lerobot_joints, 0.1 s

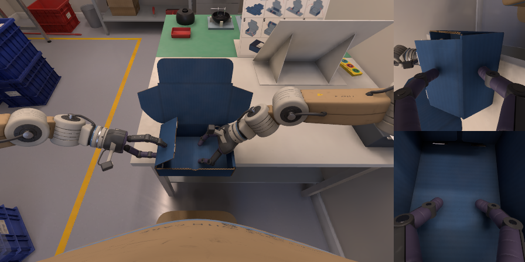R joints 77 28 -104 101 -34 -1 155, 353 -15 818, 0 65 -76, 100 0 0, 50, tips 0 -34 146, 0 32 147. L joints 70 58 -102 110 -18 24 49, 326 121 880, -1 -89 -45, 0 45 -89, 61, tips 0 38 146, 0 -40 146. Torso joints 481. Base. Head 0 56. Camera 92 2 1338, 56 0 -83, 0 -100 0
{"right_j1.pos": 76.7, "right_j2.pos": 27.6, "right_j3.pos": -104.0, "right_j4.pos": 100.6, "right_j5.pos": -33.5, "right_j6.pos": -1.4, "right_j7.pos": 155.4, "right_grip.pos": 39, "right_thumb_x.pos": 0.0, "right_thumb_y.pos": -33.6, "right_thumb_z.pos": 146.4, "right_index_x.pos": 0.0, "right_index_y.pos": 32.5, "right_index_z.pos": 146.7, "left_j1.pos": 70.4, "left_j2.pos": 58.2, "left_j3.pos": -102.5, "left_j4.pos": 109.5, "left_j5.pos": -18.4, "left_j6.pos": 24.2, "left_j7.pos": 49.4, "left_grip.pos": 48, "left_thumb_x.pos": 0.0, "left_thumb_y.pos": 37.5, "left_thumb_z.pos": 146.1, "left_index_x.pos": 0.0, "left_index_y.pos": -39.6, "left_index_z.pos": 146.1, "t1.pos": 481.0, "forward.pos": 0.0, "left.pos": 0.0, "turn_left.pos": 0.0, "pan.pos": 0.0, "tilt.pos": 56.1}

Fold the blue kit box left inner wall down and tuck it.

{"right_j1.pos": 76.0, "right_j2.pos": 27.1, "right_j3.pos": -104.4, "right_j4.pos": 99.9, "right_j5.pos": -33.4, "right_j6.pos": -2.0, "right_j7.pos": 155.1, "right_grip.pos": 42, "right_thumb_x.pos": 0.0, "right_thumb_y.pos": -33.6, "right_thumb_z.pos": 146.3, "right_index_x.pos": 0.0, "right_index_y.pos": 35.4, "right_index_z.pos": 147.7, "left_j1.pos": 81.9, "left_j2.pos": 51.2, "left_j3.pos": -103.8, "left_j4.pos": 116.0, "left_j5.pos": -33.0, "left_j6.pos": 8.4, "left_j7.pos": 60.9, "left_grip.pos": 21, "left_thumb_x.pos": 0.0, "left_thumb_y.pos": 19.5, "left_thumb_z.pos": 142.1, "left_index_x.pos": 0.0, "left_index_y.pos": -14.6, "left_index_z.pos": 141.1, "t1.pos": 480.2, "forward.pos": -0.1, "left.pos": 0.0, "turn_left.pos": 0.0, "pan.pos": 0.1, "tilt.pos": 56.0}
